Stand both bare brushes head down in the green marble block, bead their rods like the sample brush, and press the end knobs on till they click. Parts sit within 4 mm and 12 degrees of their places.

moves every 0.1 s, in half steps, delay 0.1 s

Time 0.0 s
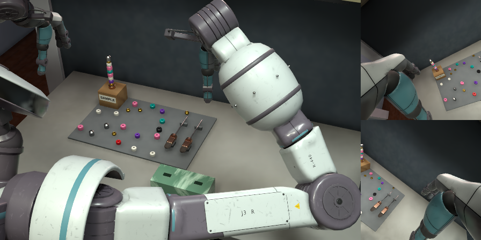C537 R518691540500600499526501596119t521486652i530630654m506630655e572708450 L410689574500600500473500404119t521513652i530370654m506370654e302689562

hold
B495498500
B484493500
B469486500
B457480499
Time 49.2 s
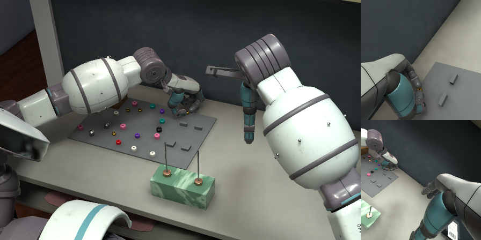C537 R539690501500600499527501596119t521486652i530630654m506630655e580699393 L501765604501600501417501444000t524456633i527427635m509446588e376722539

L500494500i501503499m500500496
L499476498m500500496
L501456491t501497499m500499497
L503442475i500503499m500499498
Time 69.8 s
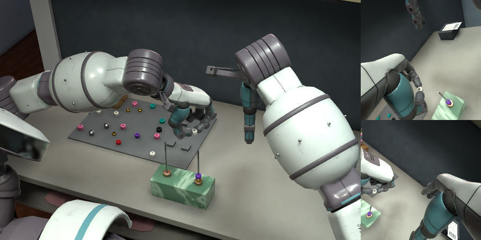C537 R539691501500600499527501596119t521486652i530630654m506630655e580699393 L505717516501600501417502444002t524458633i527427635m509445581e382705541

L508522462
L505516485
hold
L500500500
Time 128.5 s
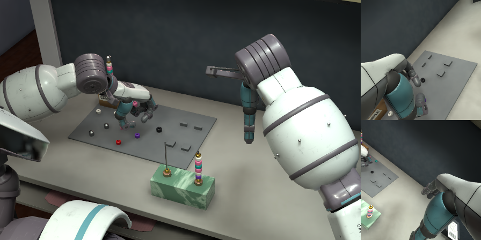C537 R539690501500600499527501596119t521486652i530630654m506630655e580699393 L462751573501600501422501437008t524462633i526422635m509446593e331726536

L486556529e485518489
L496534510
L499514503
hold
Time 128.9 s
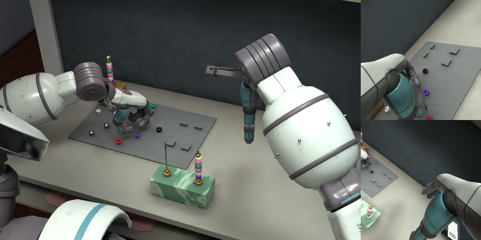C537 R539690501500600499527501596119t521486652i530630654m506630655e580699393 L461759577501600501423501437008t524462633i526422635m509446593e329729535

L500500500
hold
L503504497
L506510493
L506518493
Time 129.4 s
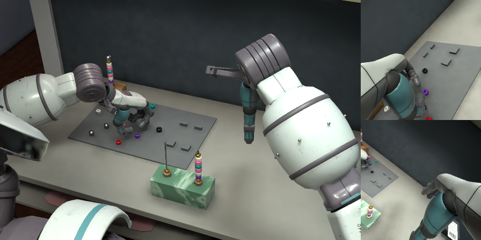C537 R539690501500600499527501596119t521486652i530630654m506630655e580699393 L461760577501600501423501436008t524462633i526422635m509446593e330729534

L505524496
L504524498
L502518499
L500510500
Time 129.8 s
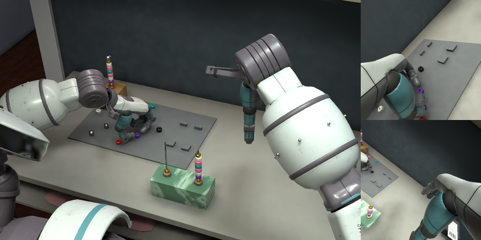C537 R539690501500600499527501596119t521486652i530630654m506630655e580699393 L462764576501600501423501437008t524462633i526422635m509446593e330732534

hold
hold
Lt500498500i500502500
Lt500495500i500504500
L500502500i500504500
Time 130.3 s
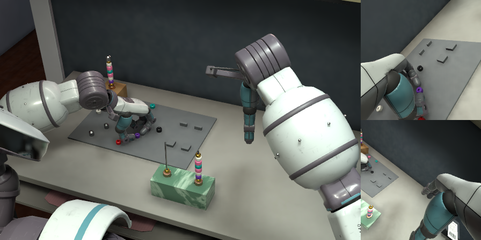C537 R539690501500600499527501596119t521486652i530630654m506630655e580699393 L462765576501600501423501436005t524460633i526424635m509446593e330732534

Lt500496500i500504500
Lt500502500i500500501
Lt500500499i500501499m500500499
Lt501499499i501502499m500501496
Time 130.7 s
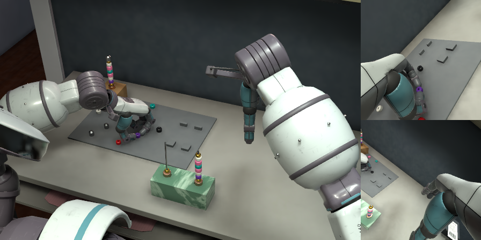C537 R539690501500600499527501596119t521486652i530630654m506630655e580699393 L462765576501600501423501436003t524459633i527425635m509446592e330732534

hold
Lt500497499i500503499m500500496
Lt500497499m500500496
Li500502500m500500496
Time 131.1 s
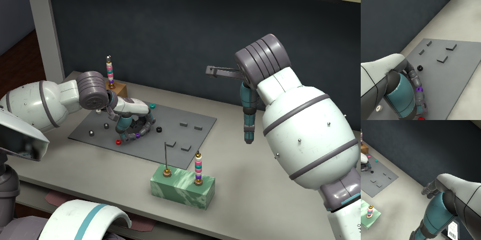C537 R539690501500600499527501596119t521486652i530630654m506630655e580699393 L462765576501600501423501436001t524458632i527427634m509446587e330732534

L500496500m500500496
L500478500m500500496
L502458495i501503499m500499497
L507444484
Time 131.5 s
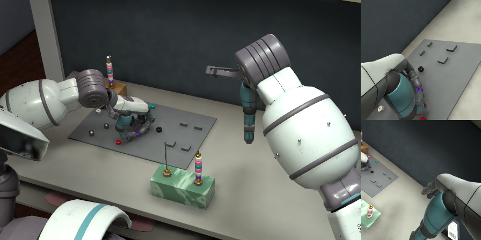C537 R539690501500600499527501596119t521486652i530630654m506630655e580699393 L462761576501600501423502436001t524458632i527426635m509446582e330730534

L514440471500502500500e510472513
L524440449e517470515
L532440431500504500500
L537442418
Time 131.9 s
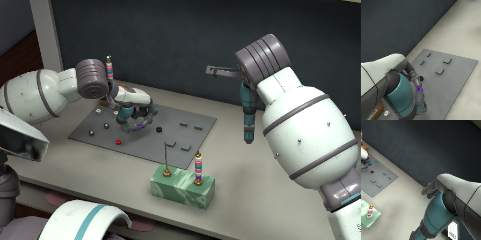C537 R539690501500600499527501596119t521486652i530630654m506630655e580699393 L466749566502600501422502438001t524458632i527427635m509445581e334725537

L539444415500504500500
L537446416498504501500
L537444418498506501500e547470515
L537444418e550466516
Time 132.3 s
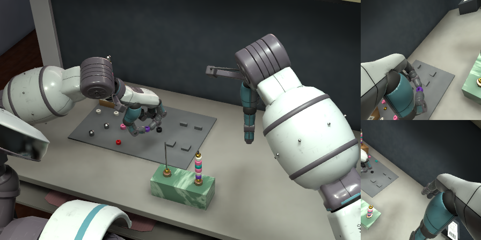C537 R539690501500600499527501596119t521486652i530630654m506630655e580699393 L474737548502600501420502440001t524458632i527427635m509445581e342721540

L539444417500504500500
L537444418500504500500
L536444418499504503500
L533450424499504503500
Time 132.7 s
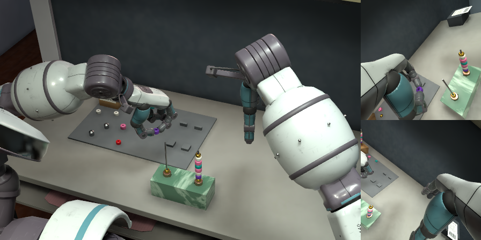C537 R539690501500600499527501596119t521486652i530630654m506630655e580699393 L481725531501600501418502442001t524458632i527427635m509445581e354714542

L531458433500504500500
L522480454
L511500474
L504508490
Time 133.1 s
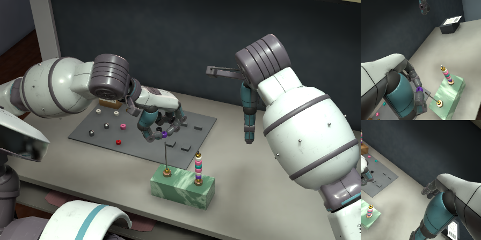C537 R539690501500600499527501596119t521486652i530630654m506630655e580699393 L486720520501600502418502444001t524458632i527427635m509445581e363711543

hold
hold
hold
L500506500e496498500
L501514502e494502500
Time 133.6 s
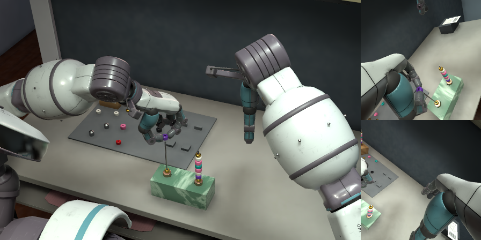C537 R539690501500600499527501596119t521486652i530630654m506630655e580699393 L486721520501600502417502444001t524458632i527427635m509445581e363711543

L501516502
L500516500
L500518500
L500526500t501497500m500499499
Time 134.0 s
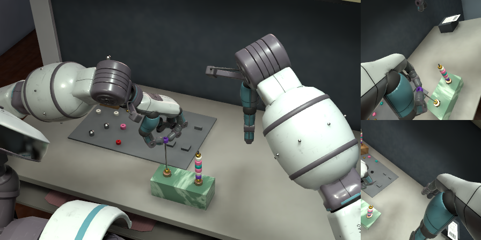C537 R539690501500600499527501596119t521486652i530630654m506630655e580699393 L486724520501600501417502444001t524458632i527427635m509445581e362713542

L498538501
L498546501
L500550500
L502548499t501498499
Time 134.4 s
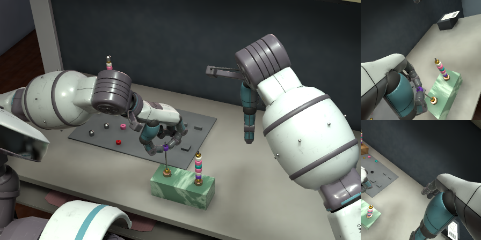C537 R539690501500600499527501596119t521486652i530630654m506630655e580699393 L486732520501600502418502443002t524458633i527427635m509445581e360719541

L502540499t500499500i500501500
L500528500t500501500i500499500e492510497
hold
Lt500501500i500499500
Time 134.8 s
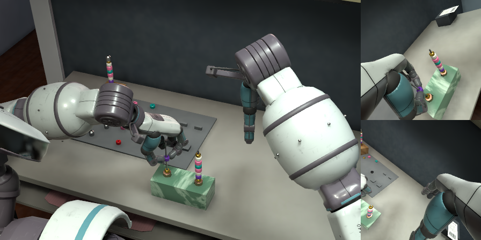C537 R539690501500600499527501596119t521486652i530630654m506630655e580699393 L486740520501600501417502444003t524459634i527426635m509445581e359722540

L500500500t500501500i500499500
Lt500503500i500497500
Lt500504500i500496500
Lt500503500i499497500m500501503
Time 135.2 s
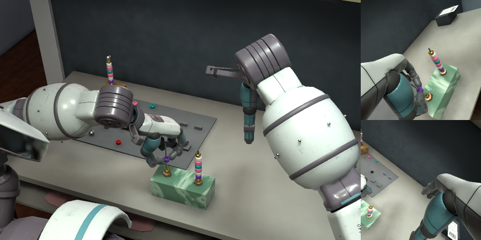C537 R539690501500600499527501596119t521486652i530630654m506630655e580699393 L486740520501600501417502444006t524461633i527423635m509445581e359722540

Lt500499500i499500500m500501507
L500484500t500499500i499500500m500501509
L498460501m500500507
L493434509m500500505
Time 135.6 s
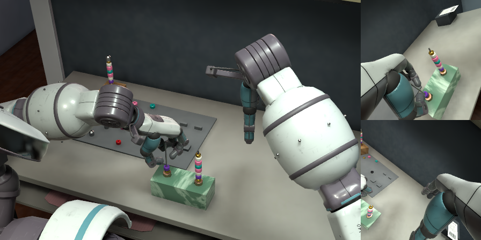C537 R539690501500600499527501596119t521486652i530630654m506630655e580699393 L486737520502600502418502444007t524462633i526422635m509446589e359720541

L485416521
L474424537498490501500e487450510
L467450546498474501500m500500501
L459480558500464500500
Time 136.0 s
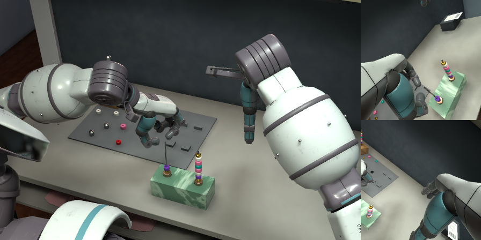C537 R539690501500600499527501596119t521486652i530630654m506630655e580699393 L482722526501600501420502439007t524462633i526422635m509446592e357711543

L452500567500460500500
L445512577501460502500
L442518580501460502500e455500497
L443520582501460502500e453502496
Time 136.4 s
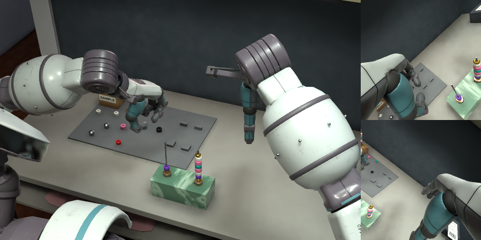C537 R539690501500600499527501596119t521486652i530630654m506630655e580699393 L472722540501600501440501420007t524462633i526422635m509446593e349711542

L443522582503460501500e461502494
L442524580503462501500e463506494
L442528580501462502500e465508493
L442528580500460500500e469508493
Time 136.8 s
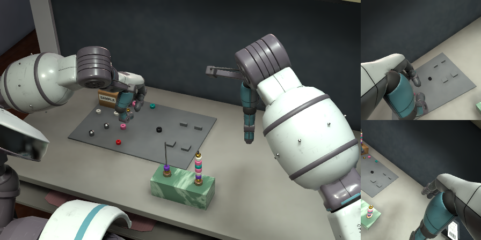C537 R539691501500600499527501596119t521486652i530630654m506630655e580699393 L460727557501600501465501406007t524462633i526422635m509446593e340713541

L446530579500460500500e476508495
L445532577503460501500e481510495
L447532576503460501500e485510495
L447534576503460501500e487510495
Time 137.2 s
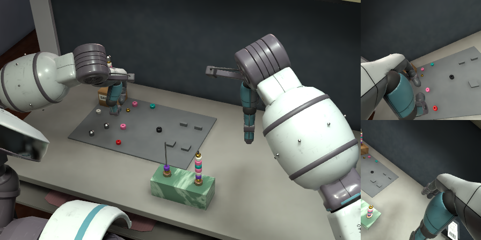C537 R539690501500600499527501596119t521486652i530630654m506630655e580699393 L448733574500600501494501400007t524462633i526422635m509446593e336715540

L447538576501462502500e490510496
L448540573501462502500
L453540569501460502500
L459538562503460501500
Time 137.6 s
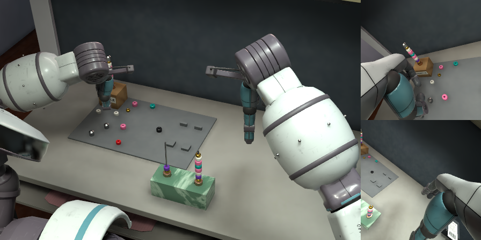C537 R539690501500600499527501596119t521486652i530630654m506630655e580699393 L438741590500600501522501402007t524462633i526422635m509446593e334717539

L462536555503462501500
L463544552503468501500e506512498
L463554552501476502500e498514496
L468560543501486502500e493518494
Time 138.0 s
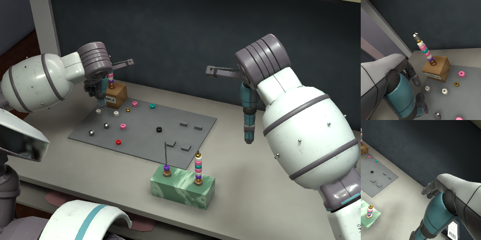C537 R539690501500600499527501596119t521486652i530630654m506630655e580699393 L430749601499600501546501411007t524462633i526422635m509446593e336720539

L481556527
L494538511
hold
hold
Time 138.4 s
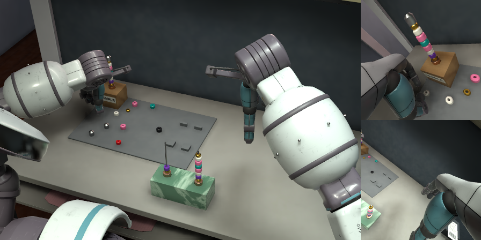C537 R539690501500600499527501596119t521486652i530630654m506630655e580699393 L426759607499600501549501413007t524462633i526422635m509446593e335724538

L500498500
hold
L501506502
L506512504
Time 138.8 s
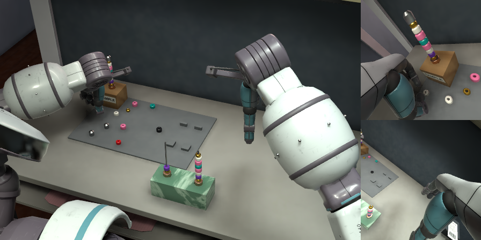C537 R539690501500600499527501596119t521486652i530630654m506630655e580699393 L426759607499600501549502413007t524462633i526422635m509446593e335724538

L508520503
L506524504
L503524501
L500518500
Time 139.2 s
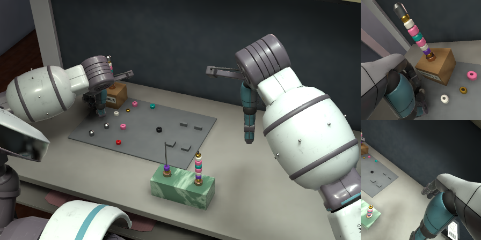C537 R539691501500600499527501596119t521486652i530630654m506630655e580699393 L427764607498600501549502413007t524462633i526422635m509446593e336726537

L500512500
hold
hold
Lt500498500i500502500
Lt500495500i501505500
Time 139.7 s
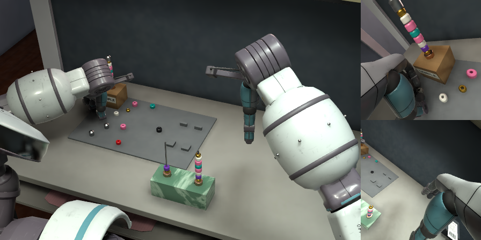C537 R539690501500600499527501596119t521486652i530630654m506630655e580699393 L427765607499600501549502413007t524461633i526422635m509446593e336727537

hold
Li501504501
Lt500501499i499500500
Lt500499499i500502499m500500497
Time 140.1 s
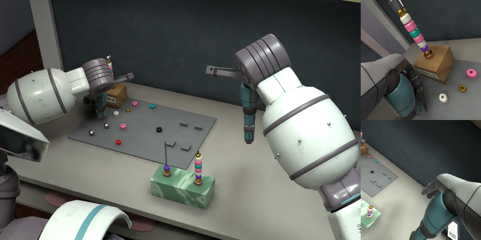C537 R539690501500600499527501596119t521486652i530630654m506630655e580699393 L427765607499600501549502413002t524458634i527426635m509446593e336727537

Lt500498498m500501496
Lt500497499i500503499
Lm500500496
Lm500500496
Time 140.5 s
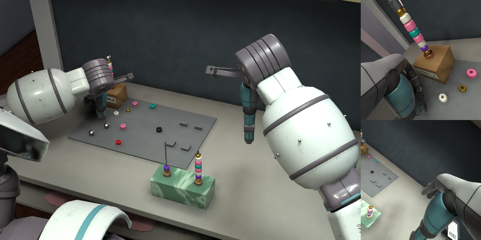C537 R539690501500600499527501596119t521486652i530630654m506630655e580699393 L427765607499600501549502413001t524458633i527427635m509447588e336727537

Lt501497499m500500496
L500496500m500500496
L499478498
L498458494500502500500e493476505
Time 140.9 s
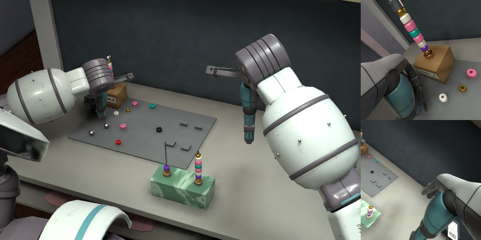C537 R539691501500600499527501596119t521486652i530630654m506630655e580699393 L427764607499600501549502413001t524458633i527427635m509446583e336726537

L491448482500508500500m500499498
L484452467500514500500
L491462452500516500500
L506472441500514500500
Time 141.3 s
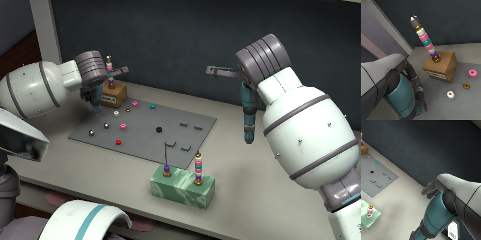C537 R539690501500600499527501596119t521486652i530630654m506630655e580699393 L425754601499600502542502409002t524458633i527427635m509445581e330722537

L528474432497516499500e494494500
L543472426497520499500e506490504
L544470434498528501500e504488505
L541476442498534501500e496490502
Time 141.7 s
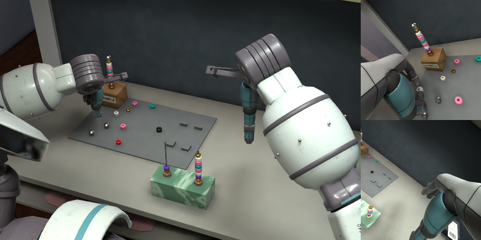C537 R539690501500600499527501596119t521486652i530630654m506630655e580699393 L432748587499600502528502404002t524458633i527427635m509445581e329721537

L539476447498538501500
L543474446497540499500
L548472439497540499500
L553470435499538498500
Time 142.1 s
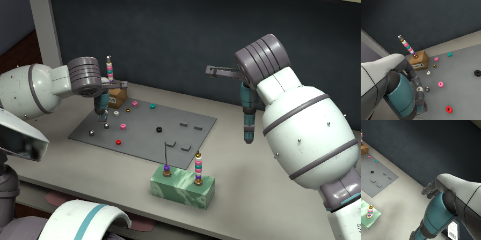C537 R539690501500600499527501596119t521486652i530630654m506630655e580699393 L440743575499600502500502400002t524458633i527427635m509445581e329719537

L557468433499538498500e518486508
L560466430500540500500e523484510
L563464427497540499500e531484511
L564464424497538499500e537488511
